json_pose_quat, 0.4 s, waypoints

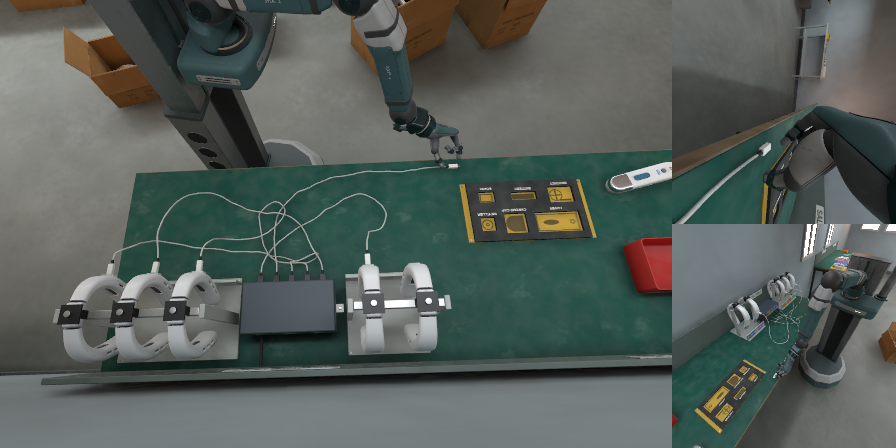R 706 -93 35, 43 -57 -70, 80 60 0, 28, tips 15 17 124, 15 77 125, 7 43 74. Base. Camera 472 -680 989, -8 32 -94, 99 16 -3
{"arm": {"position": [0.706, -0.093, 0.035], "rotation": [0.349, 0.410, 0.825, -0.172], "gripper": 0.028, "thumb": [0.015, 0.017, 0.124], "index": [0.015, 0.077, 0.125], "middle": [0.007, 0.043, 0.074]}, "base": [0.000, 0.000, 0.000]}

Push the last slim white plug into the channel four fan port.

{"arm": {"position": [0.707, -0.092, 0.011], "rotation": [0.349, 0.410, 0.825, -0.173], "thumb": [0.015, 0.018, 0.124], "middle": [0.006, 0.043, 0.073]}}
